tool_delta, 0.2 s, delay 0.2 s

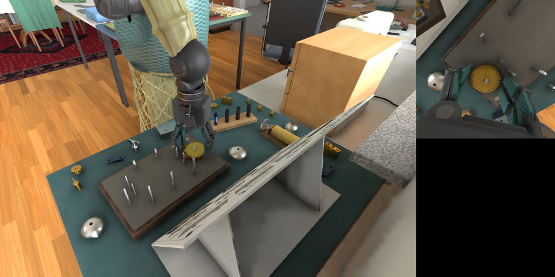R -40 409 448, 0 100 -1, -95 0 30, 69. Base. Camera 470, 0 65 76, 100 1 0

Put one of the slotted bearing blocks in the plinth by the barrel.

R468499446500500482467 B500500500
